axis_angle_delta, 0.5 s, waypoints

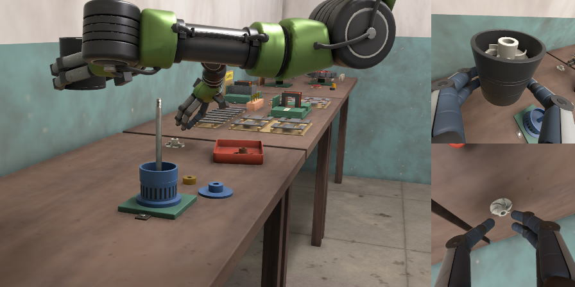R 631 -331 69, 51 9 -86, 20 96 22, 28, tips 0 -23 146, 12 22 147, -12 22 147. L 597 291 264, 80 -50 -34, -53 -85 0, 69, tips 0 43 145, 12 -43 146, -12 -43 146. Base. Camera 136 1079 357, 27 -94 -23, -96 -28 2

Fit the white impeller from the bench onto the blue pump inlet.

right position: 3.4 0.0 -3.2; gripper: 2.7; thumb: 0.0 0.0 0.0; index: 0.0 0.0 0.0; middle: 0.0 0.0 0.0
left position: 0.0 0.0 0.1; gripper: 5.4; thumb: 0.0 -1.3 -0.1; index: 0.0 1.1 -0.1; middle: 0.0 1.2 -0.1
